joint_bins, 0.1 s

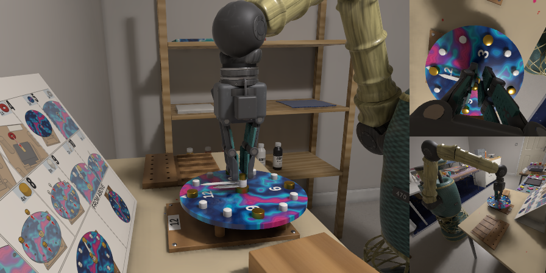R joints 154 -9 29 86 -6 -68 128, 708 114 97, -1 0 -100, -100 10 1, 12. Torso joints 246. Camera 889 598 284, -23 -94 -25, -97 24 -2

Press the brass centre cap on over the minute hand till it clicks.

128 128 128 128 128 127 128 18 128
